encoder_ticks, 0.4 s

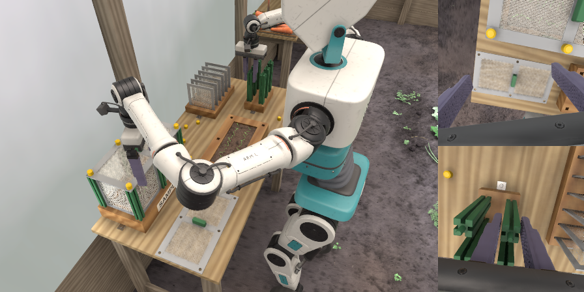R joints 104 61 -113 100 -85 79 -58, 458 -340 166, 0 0 -100, 100 9 0, 30. L joints 109 67 -93 94 -81 104 -127, 450 400 307, 0 0 -100, 42 -91 0, 128. Torso joints 382. Base. Camera -82 867 1025, 37 -61 -70, -87 -48 -4
3236,2743,766,3190,1084,2947,1389,30,3288,2808,989,3114,1122,3229,598,128,382,0,0,2048

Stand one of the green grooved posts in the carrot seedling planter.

3248,2745,774,3192,1092,2965,1388,0,3288,2809,989,3115,1122,3229,598,128,382,0,0,2048
